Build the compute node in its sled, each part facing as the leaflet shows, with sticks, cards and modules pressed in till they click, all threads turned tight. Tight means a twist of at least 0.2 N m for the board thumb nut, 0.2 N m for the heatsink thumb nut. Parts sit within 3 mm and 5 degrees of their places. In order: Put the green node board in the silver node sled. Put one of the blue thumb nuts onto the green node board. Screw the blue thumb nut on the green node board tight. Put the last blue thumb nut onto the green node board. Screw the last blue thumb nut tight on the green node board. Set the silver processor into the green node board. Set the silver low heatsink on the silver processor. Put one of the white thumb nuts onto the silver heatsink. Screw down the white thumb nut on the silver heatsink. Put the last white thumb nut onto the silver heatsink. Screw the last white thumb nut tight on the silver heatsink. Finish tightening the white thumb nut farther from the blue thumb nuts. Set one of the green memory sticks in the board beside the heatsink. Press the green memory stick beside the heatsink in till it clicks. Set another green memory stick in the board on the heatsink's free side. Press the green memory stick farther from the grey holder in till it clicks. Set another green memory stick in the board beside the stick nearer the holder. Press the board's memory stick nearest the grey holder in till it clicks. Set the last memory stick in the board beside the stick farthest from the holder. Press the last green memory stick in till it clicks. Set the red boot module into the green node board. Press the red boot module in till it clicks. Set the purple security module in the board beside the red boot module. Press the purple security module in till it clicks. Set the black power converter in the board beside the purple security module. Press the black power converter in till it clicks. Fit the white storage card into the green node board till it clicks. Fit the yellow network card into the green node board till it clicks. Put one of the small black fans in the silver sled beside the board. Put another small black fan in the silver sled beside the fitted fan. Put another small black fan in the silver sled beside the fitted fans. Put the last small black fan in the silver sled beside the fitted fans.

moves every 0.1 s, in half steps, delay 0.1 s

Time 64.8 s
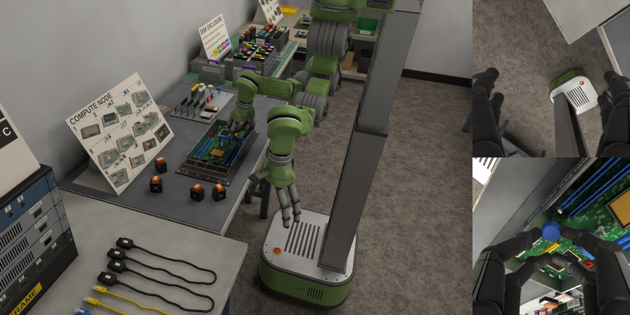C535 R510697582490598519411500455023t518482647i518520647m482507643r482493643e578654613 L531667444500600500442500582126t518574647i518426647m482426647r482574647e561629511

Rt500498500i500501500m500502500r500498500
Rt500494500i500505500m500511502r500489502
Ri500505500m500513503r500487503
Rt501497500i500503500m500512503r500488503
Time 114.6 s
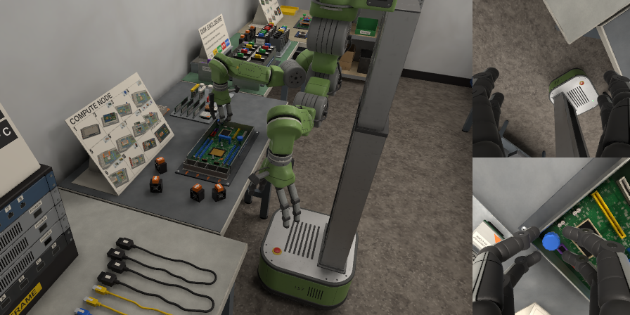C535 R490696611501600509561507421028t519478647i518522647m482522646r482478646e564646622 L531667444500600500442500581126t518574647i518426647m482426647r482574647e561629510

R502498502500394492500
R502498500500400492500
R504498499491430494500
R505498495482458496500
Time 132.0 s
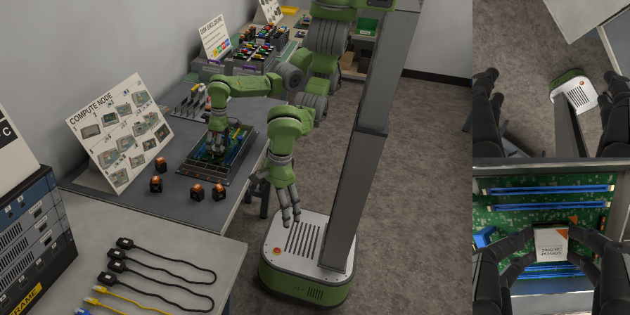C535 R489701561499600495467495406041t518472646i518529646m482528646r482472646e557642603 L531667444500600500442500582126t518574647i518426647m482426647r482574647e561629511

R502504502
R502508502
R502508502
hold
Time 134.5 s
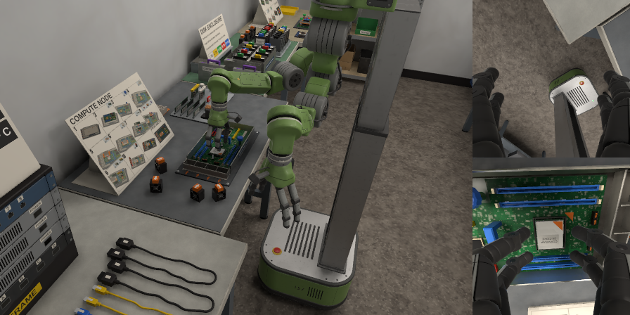C535 R489696561498600494467494406051t518467647i518533647m482533646r482466646e557641603 L531667444500600500442500581126t518574647i518426647m482426647r482574647e561629511

hold
R503482505500498500500
R502466511500494500500t500497500i500503500m500503500r500497500
R496460540500482502500t500493500i500507500m500507500r500493500
R493464572502468502500
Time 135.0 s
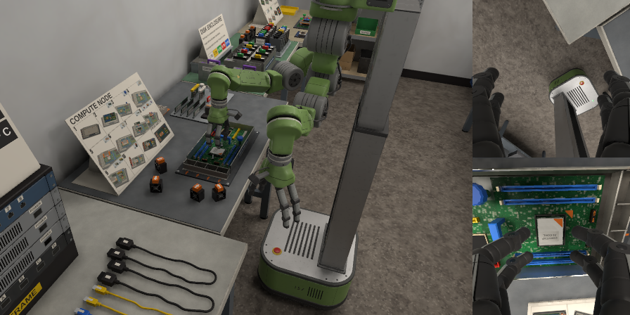C535 R489692562498600494469494405052t518466647i518534647m482534646r482466646e557641604 L531667444500600500442500582126t518574647i518426647m482426647r482574647e561629511

R491478594504458501500
R487492603504452501500
R487498605504450501500
R487498605504450501500
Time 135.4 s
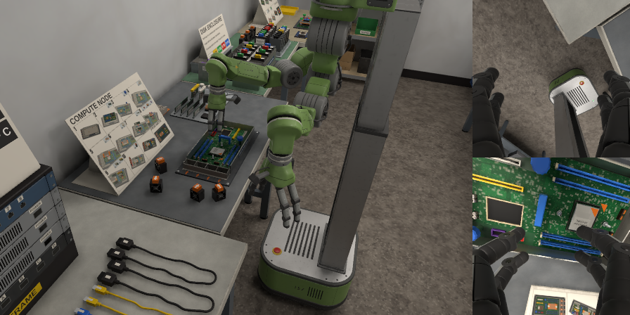C535 R486687581498600495498495400064t518460646i518540647m482540646r482460646e557642612 L531667444500600500442500581126t518574647i518426647m482426647r482574647e561629511

R489498606504450501500
R488498608504450501500
R489498606504450501500
R487498605504450501500
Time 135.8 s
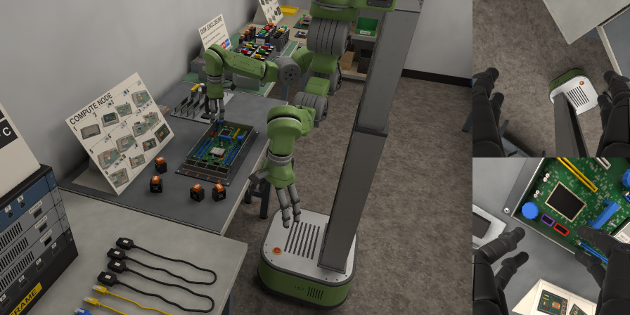C535 R483687604499600497535497406064t518460646i518540647m482540646r482460646e557642621 L531667444500600500442500582126t518574647i518426647m482426647r482574647e561629510

R487498605502450500500
R487496605502450500500
R487496602504452501500
R491498596504456501500
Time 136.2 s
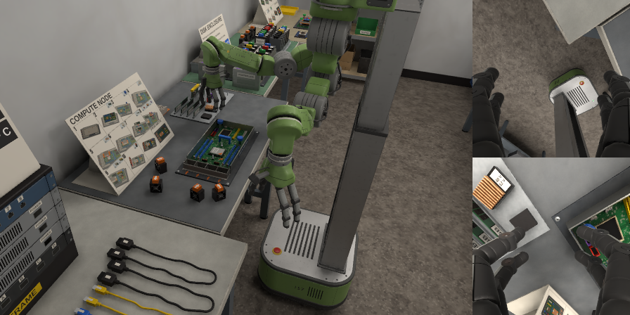C535 R480687627500600497567498426064t518460646i518540647m482540646r482460646e555640630 L531667444500600500442500581126t518574647i518426647m482426647r482574647e561629510

R493498574502466500500
R494496548502476500500
R500498522
hold
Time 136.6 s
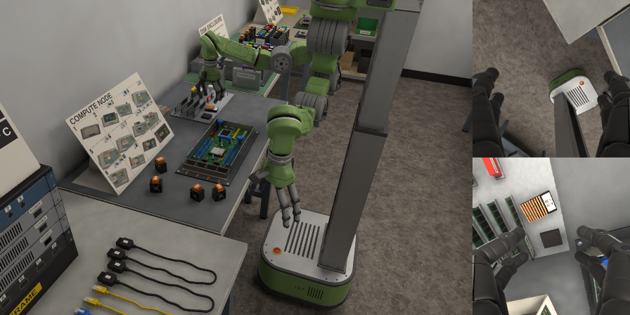C535 R477687643501600499584499446064t518460646i518540647m482540646r482460646e553637636 L531667444500600500442500582126t518574647i518426647m482426647r482574647e561629510

hold
R502498500
B501500501
B507501505
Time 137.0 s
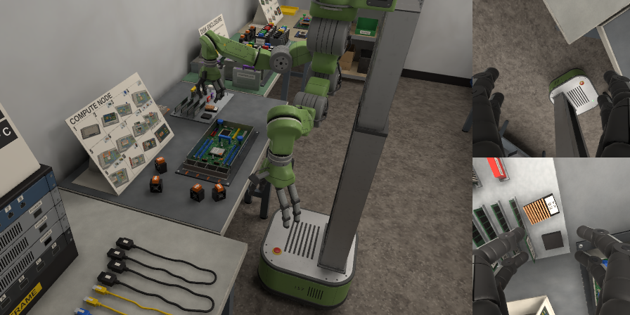C535 R477687644501600499585499447064t518460646i518540647m482540646r482460646e553637637 L531667444500600500442500581126t518574647i518426647m482426647r482574647e561629510

B517503512
B529506520
B539508527
B545510532
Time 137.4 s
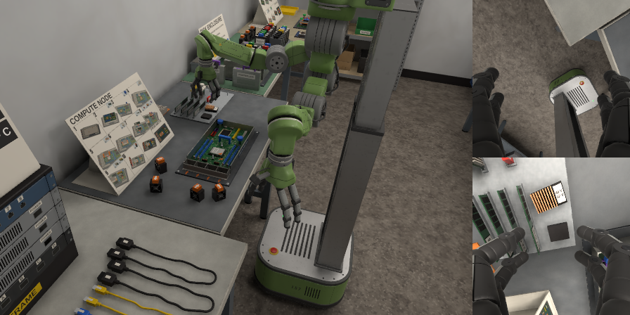C535 R470686640500600499586500450064t518460646i518540647m482540646r482460646e544637636 L531666442499600500439499579126t518574647i518426647m482426647r482574647e556629510

B548510535
B549510535
B545509532
B538508528
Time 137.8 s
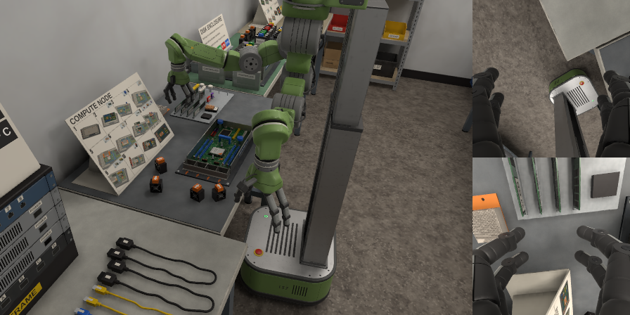C535 R441687628501600500591499459064t518460646i518540647m482540646r482460646e517637631 L522667437500600500431500573126t518574647i518426647m482426647r482574647e543629507

B528506521
B517504513
hold
hold
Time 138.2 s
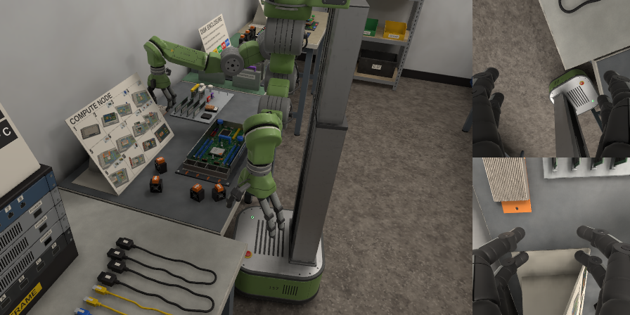C535 R425687618501600500594499465064t518460646i518540647m482540646r482460646e501637626 L518667433500600500427500568126t518574647i518426647m482426647r482574647e535629504

hold
hold
hold
hold
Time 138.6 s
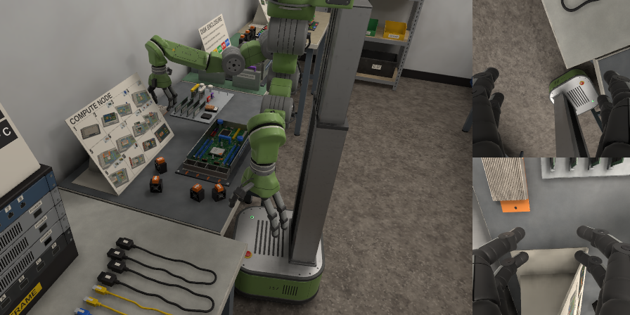C535 R426686618500600500594500465064t518460646i518540647m482540646r482460646e501637626 L520667433500600500427499568126t518574647i518426647m482426647r482574647e535629504

hold
hold
hold
hold
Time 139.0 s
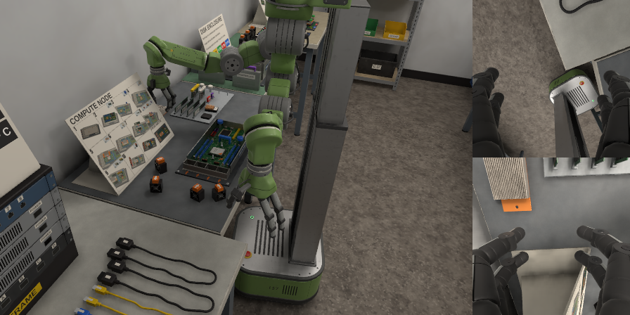C535 R425687618501600500594499465064t518460646i518540647m482540646r482460646e501637626 L518667433500600500427500568126t518574647i518426647m482426647r482574647e534629504

R499500513
R493502527
R485502550
R481502570
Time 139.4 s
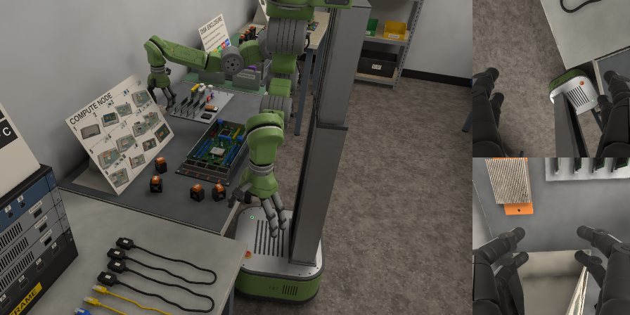C535 R425687621501600500594499465064t518460646i518540647m482540646r482460646e500637627 L519667433500600500427500568126t518574647i518426647m482426647r482574647e534629504

R480504583
R479506585501500503500
R483522569
R487538551
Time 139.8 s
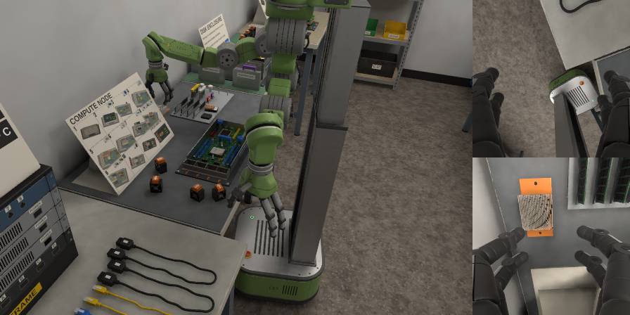C535 R420688637501600500594499465064t518460646i518540647m482540646r482460646e496634634 L519667433500600500427500568126t518574647i518426647m482426647r482574647e534629504

R494538528
R501528509
R502516501
hold
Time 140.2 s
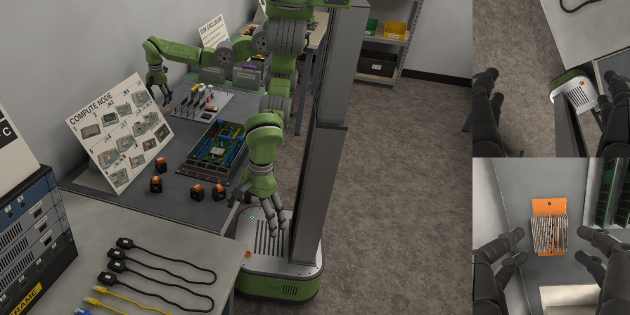C535 R417696644500600500594500465064t518460646i518540647m482540646r482460646e494635637 L519667433500600500427500568126t518574647i518426647m482426647r482574647e534629504

hold
hold
R502508501
R500520500500498500500
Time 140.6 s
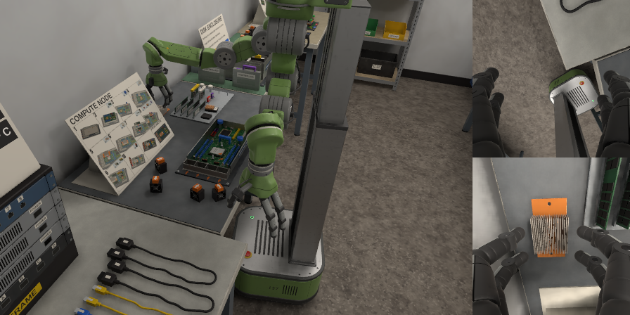C535 R417696644500600500594500465064t518460646i518540647m482540646r482460646e494635637 L519667433500600500427500568126t518574647i518426647m482426647r482574647e534629504

R500528500
R500528500
R502526501
R504520502
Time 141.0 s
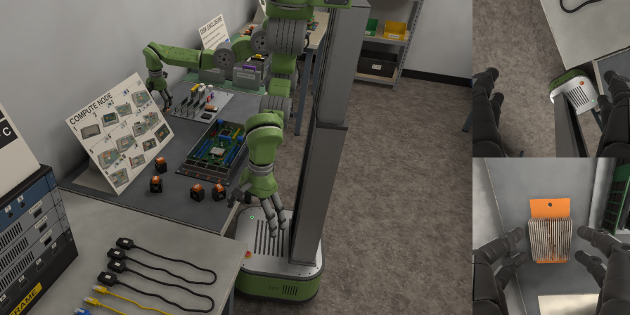C535 R417702644500600500594500466064t518460646i518540647m482540646r482460646e494635637 L519667433500600500427500568126t518574647i518426647m482426647r482574647e534629504

hold
hold
Rt500503500i500497500m500497500r500503500
R502500501t500505500i500495500m500495500r500505500
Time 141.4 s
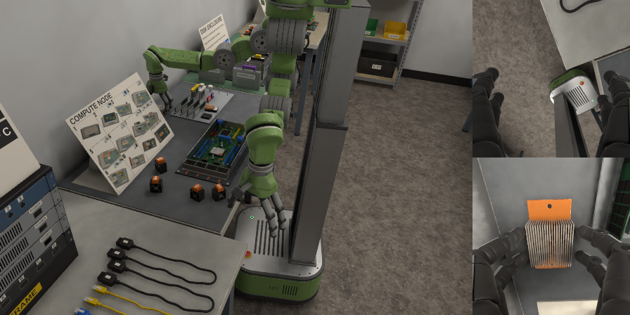C535 R417705644500600500594500466064t518460646i518540647m482540646r482460646e494636637 L519667433500600500427500568126t518574647i518426647m482426647r482574647e534629504

Rt500505500
Rt500505500i500495500m500495500r500505500
Rt500500501i500495500m500495500r500505500
Rt500507499i500490499m500490499r500510499
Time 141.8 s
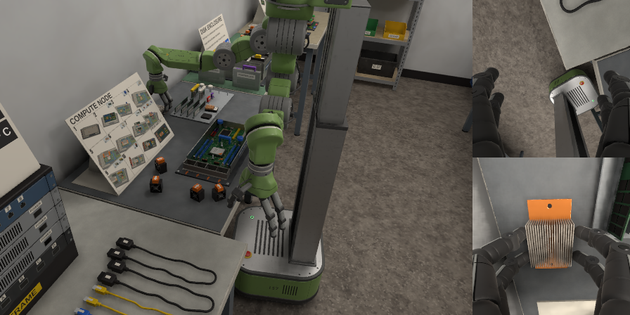C535 R417705644500600500594500466055t518464647i518535647m482535646r482464646e494636637 L519667433500600500427500568126t518574647i518426647m482426647r482574647e534629504

Rt500523493i500469490m500469490r500532490
Rt500538485i500452477m500452477r500550477
R502496501t500539483i500449473m500449473r500553473
R502488501t500535486i500452477m500453477r500548477
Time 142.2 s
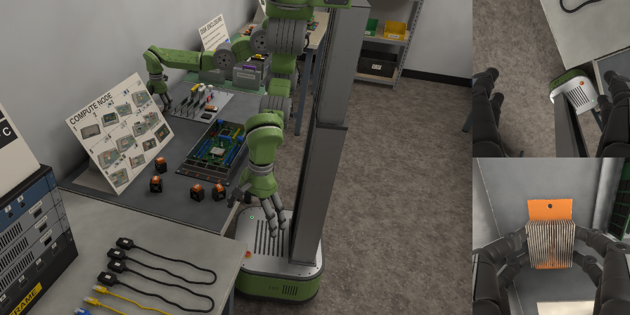C535 R417705644500600500594500466049t518467646i518532646m482532646r482467646e494636637 L519667433500600500427500568126t518574647i518426647m482426647r482574647e534629504

R501478503t500531488i500456480m500456481r500544481
R501472503t500529490i500459483m500459484r500540484
R504472502t500527491i500461485m500462485r500538485
R504482502t500526492i500463486m500463486r500537486
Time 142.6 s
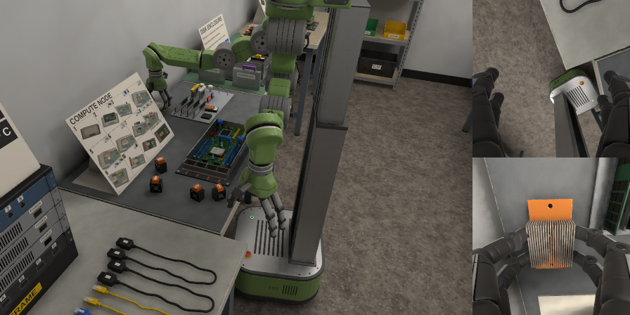C535 R417701644500600500594500466049t518467646i518533646m482532646r482467646e494636637 L519667433500600500427500568126t518574647i518426647m482426647r482574647e534629504

Rt500525492m500464487r500536487
Ri500464486
hold
R502494501
R504478502
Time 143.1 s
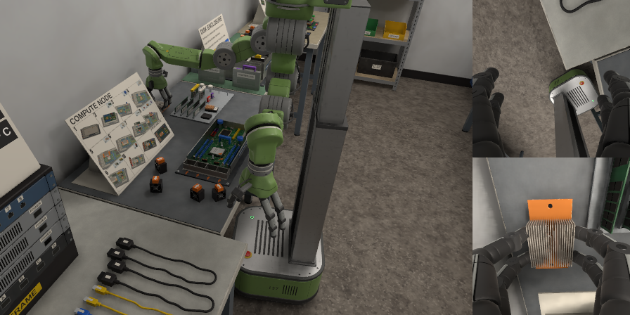C535 R417700644500600500594500466050t518467646i518533646m482533646r482467646e494635637 L519667433500600500427500568126t518574647i518426647m482426647r482574647e534629504

R506458501
R515434491
R531424478
R555444458
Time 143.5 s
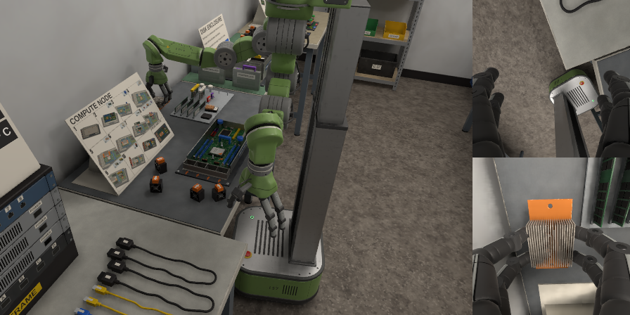C535 R419690642500600500594501466050t518467646i518533646m482533646r482467646e497635636 L519667433500600500427500568126t518574647i518426647m482426647r482574647e534629504

R576476439
R587494429
R588498427
R586500426499498497500
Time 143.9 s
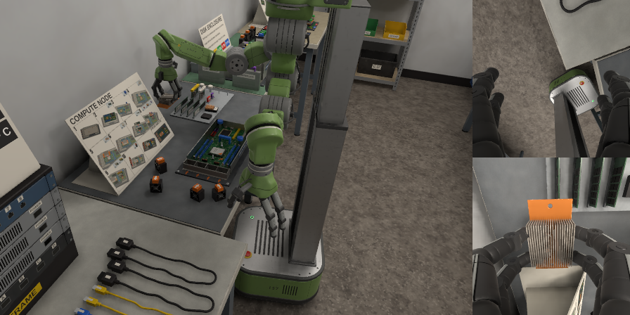C535 R433684631499600500594501466050t518467646i518533646m482533646r482467646e508640631 L519667433500600500427500568126t518574647i518426647m482426647r482574647e534629504

R584500425
R582500424
R581500422
R580500419e556506487
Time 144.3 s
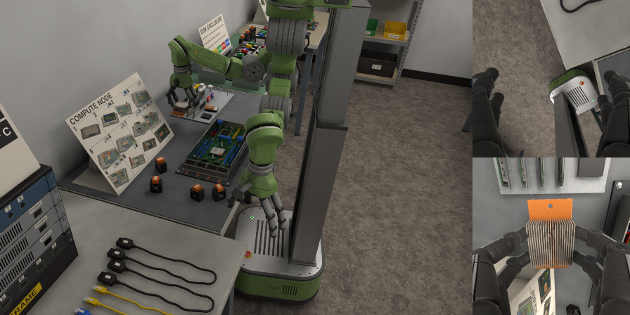C535 R453684613499600500594501467050t518467646i518533646m482533646r482467646e527645626 L519667433500600500427500568126t518574647i518426647m482426647r482574647e534629504

R577500418
R574500414
R571502411
R565500408
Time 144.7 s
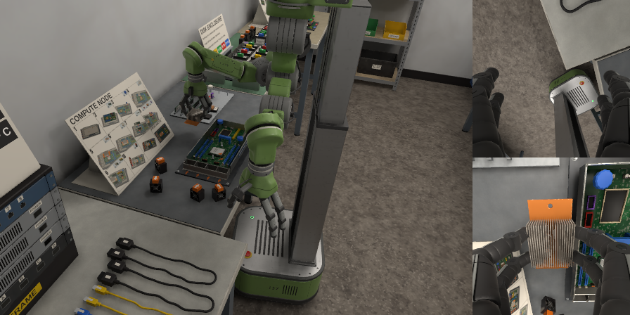C535 R467685597499600500594501467050t518467646i518533646m482533646r482467646e535646624 L519667433500600500427500568126t518574647i518426647m482426647r482574647e534629504

R563498405496498498500
R561498404
R558502405
R553516416
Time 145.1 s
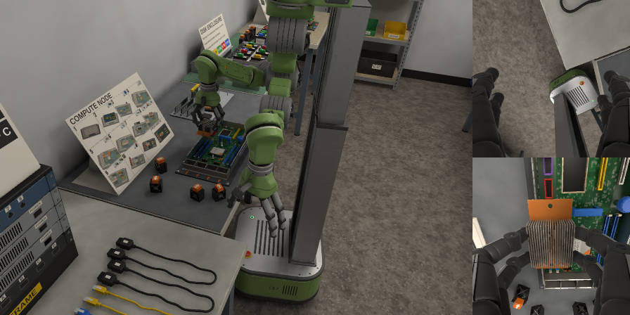C535 R480685576500600499594500467050t518467646i518533646m482533646r482467646e538648620 L519667433500600500427500568126t518574647i518426647m482426647r482574647e534629504

R544532432
R526538459
R511536485
R504522500
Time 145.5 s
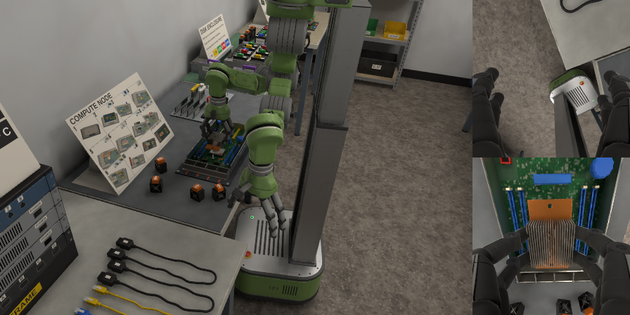C535 R489692561500600500595500467050t518467646i518533646m482533646r482467646e539653616 L519667433500600500427500568126t518574647i518426647m482426647r482574647e534629505

Re505474504
hold
R502498501
R502500501
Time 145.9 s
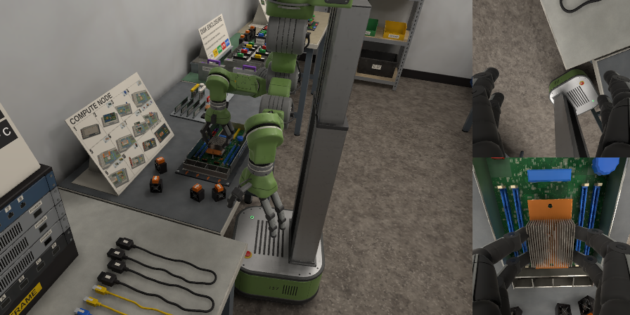C535 R489694561500600499595499467050t518467646i518533646m482533646r482467646e539653616 L519667433500600500427500568126t518574647i518426647m482426647r482574647e534629505

R502504501
R501510503
R501514503
R504514502
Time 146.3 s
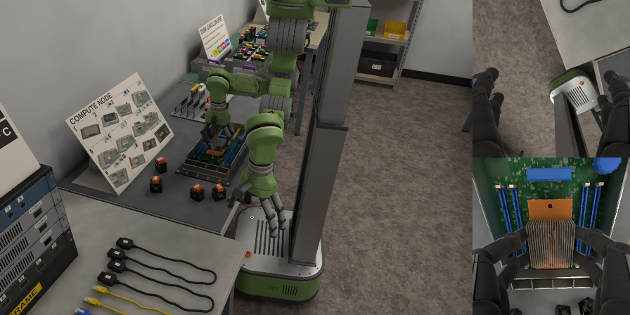C535 R489696561500600499595499467050t518467646i518533646m482533646r482467646e539654617 L519667433500600500427500568126t518574647i518426647m482426647r482574647e534629505

R502512501
R502512501
hold
hold
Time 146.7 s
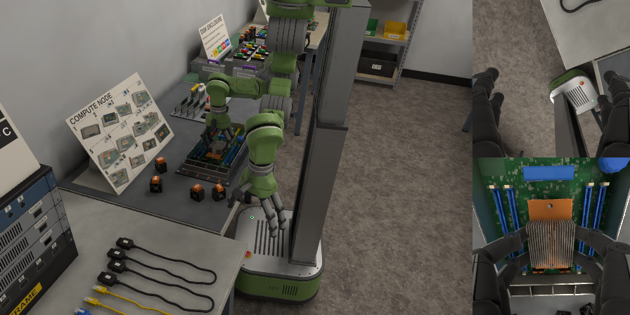C535 R489699561500600499595499467049t518467646i518533646m482533646r482467646e540655617 L519667433500600500427500568126t518574647i518426647m482426647r482574647e534629504

hold
R503502503t500513497i500481495m500481495r500519495
Rt500501500i500499500m500499500r500501500
Rt500499500i500501500m500501500r500499500
Rt500499500i500501500m500501500r500499500
Rt500498500i500501500m500501500r500499500
Rt500498500i500502500m500502500r500498500
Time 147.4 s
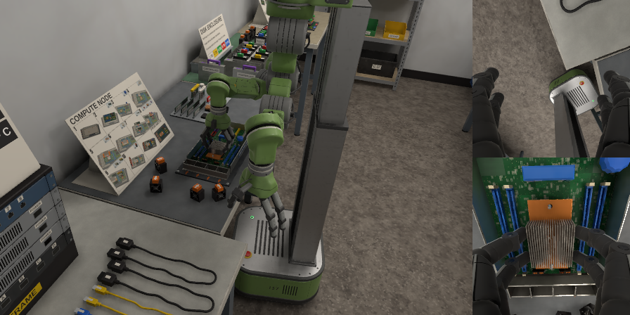C535 R489699561500600499595499467055t518464646i518535646m482535646r482464646e540655617 L519667433500600500427500568126t518574647i518426647m482426647r482574647e534629504

Rt500495500i500506500m500505500r500495500
Ri500505500r500495500
R500498500t500497500r500497500
hold
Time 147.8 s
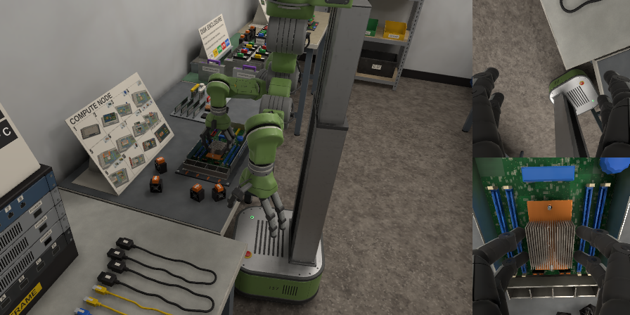C535 R489699561500600499595499467063t518460646i518539646m482539646r482460646e540655617 L519667433500600500427500568126t518574647i518426647m482426647r482574647e534629504

R502490501
R501478503
R501468503
R502466501
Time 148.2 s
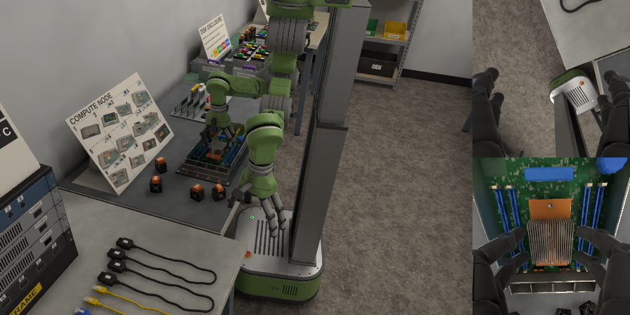C535 R489696561500600499595500467064t518460646i518540646m482540646r482460646e540654617 L519667433500600500427500568126t518574647i518426647m482426647r482574647e534629504

R502474501
hold
hold
hold
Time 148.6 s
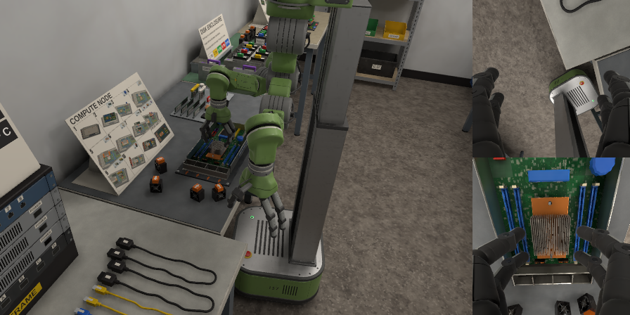C535 R489692561500600499595499467064t518460646i518540646m482540646r482460646e539653616 L519667433500600500427500568126t518574647i518426647m482426647r482574647e534629504

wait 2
R501486507500508500500t500506500i500494500m500495500r500506500
R498474514500518500500t500511500i500489500m500489500r500511500
R496478531500540500500t500512500i500488500m500488500r500512500
R491488546501562498500t500511500i500489500m500489500r500511500
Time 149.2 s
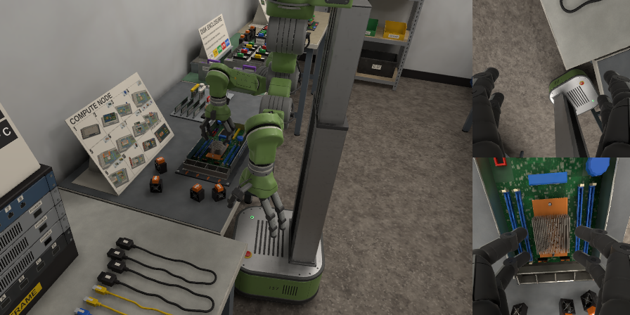C535 R489689562500600499592500461055t518465646i518536646m482536646r482464646e539652617 L519667433500600500427500568126t518574647i518426647m482426647r482574647e534629504

R487494555501574498500t500509498i500486497m500486497r500514497
R487498555501576498500t500500501i500499500m500499500r500501500
R489498556502576501500t500503499i500495499m500495499r500505499
R488498558502576501500t500516495i500479493m500479493r500521493
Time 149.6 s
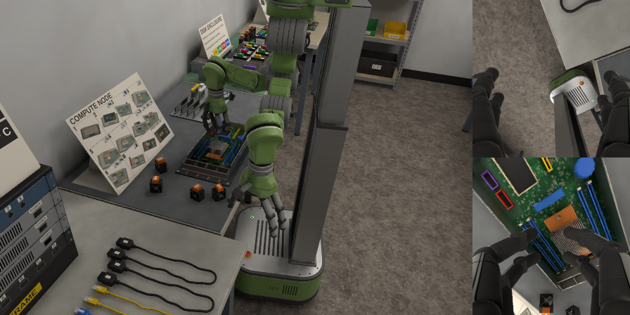C535 R486688573501600499561499421030t518476645i518522645m482522645r482478645e541653621 L519667433500600500427500568126t518574647i518426647m482426647r482574647e534629504

R487498555501576498500t500501500i500501501m500501501r500499501
R487498555501576498500t500496502
R487498555502574501500
R489498552502570501500
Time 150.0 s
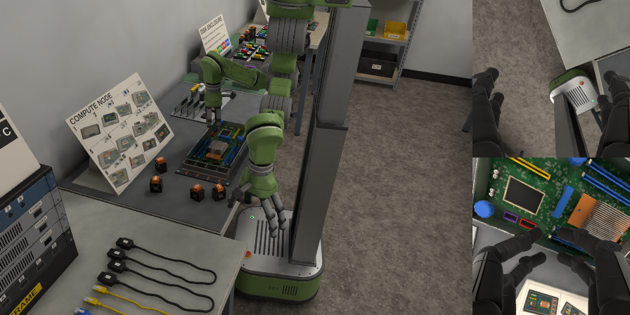C535 R483687585501600499507499400023t518479645i518519645m482519645r482481645e543653625 L519667433500600500427500568126t518574647i518426647m482426647r482574647e534629504

R492498540502554501500
R495500526502534501500
R499500513500516500500
hold
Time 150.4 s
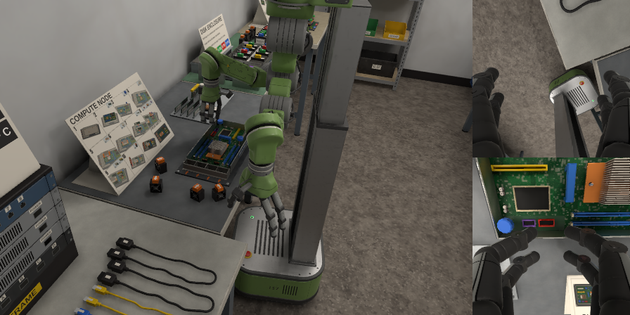C535 R481687594500600500467500406033t518476647i518524646m482524646r482476646e545653627 L519667433500600500427500568126t518574647i518426647m482426647r482574647e534629504

hold
B499500500
B491496500
B478490500
